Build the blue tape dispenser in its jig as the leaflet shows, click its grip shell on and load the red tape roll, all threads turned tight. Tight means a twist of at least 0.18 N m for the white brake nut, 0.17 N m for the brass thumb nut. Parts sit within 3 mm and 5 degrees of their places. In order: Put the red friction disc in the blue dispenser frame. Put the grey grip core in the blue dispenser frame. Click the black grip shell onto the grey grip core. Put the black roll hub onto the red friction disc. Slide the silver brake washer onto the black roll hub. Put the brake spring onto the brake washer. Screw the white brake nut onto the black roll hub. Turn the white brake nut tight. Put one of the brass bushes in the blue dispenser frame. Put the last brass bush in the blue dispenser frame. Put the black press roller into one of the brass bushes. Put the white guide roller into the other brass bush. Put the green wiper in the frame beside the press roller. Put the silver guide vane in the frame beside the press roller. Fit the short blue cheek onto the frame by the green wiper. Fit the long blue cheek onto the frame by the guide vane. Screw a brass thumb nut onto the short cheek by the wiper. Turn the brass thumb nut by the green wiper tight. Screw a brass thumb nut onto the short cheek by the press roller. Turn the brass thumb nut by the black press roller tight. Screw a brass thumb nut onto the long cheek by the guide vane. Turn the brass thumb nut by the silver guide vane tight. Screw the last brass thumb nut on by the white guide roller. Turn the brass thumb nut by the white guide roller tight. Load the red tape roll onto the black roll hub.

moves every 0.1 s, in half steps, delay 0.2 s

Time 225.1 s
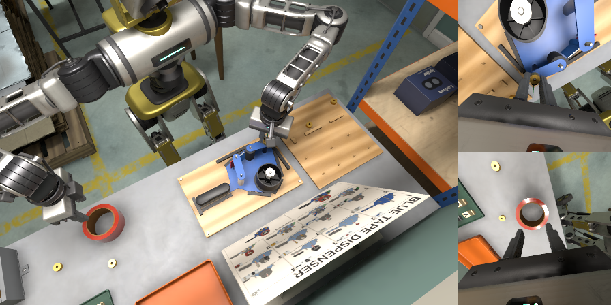C562 R402665297500600500464500593044e341629330 L523682353498600500408498539019e565627413

L500500498500450500513e500496500
L500500498500402500500
L500502500502386500500
L500502502502384501500e500500502
L500500500502384501500
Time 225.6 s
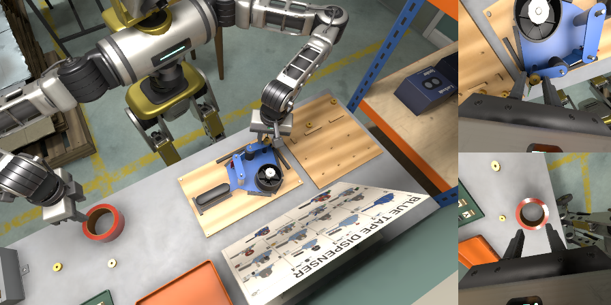C562 R402665297500600500464500593044e341629331 L523682353498600499400498493032e565627413

L500498500502386501500
L500500500502386501500e500498500
L500500500502384500500
L498500500502384500500
L498500500502386501500
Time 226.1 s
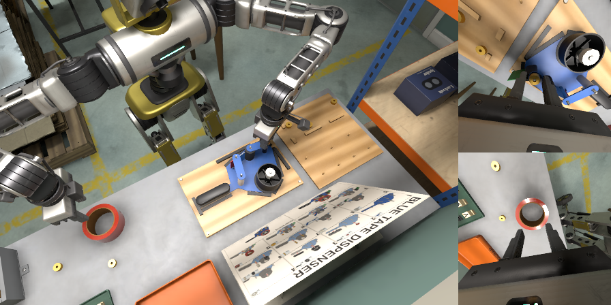C562 R402665297500600500464500593044e341629331 L524682353498600499462498408032e565627414

L500500500502386501500e500500500
L502500500502384501500
L500500500502384501500
L500502500502384501500e500496498
L500500500502386501500
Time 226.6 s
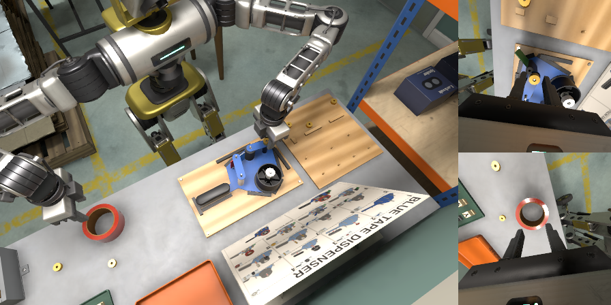C562 R402665297500600500464500593044e341629331 L523682353498600499557500418032e565627414

L500498500502386501500
L500500500502384501500
L500500500502384501500
L500500500502386501500e500498500
L500500500502386501500
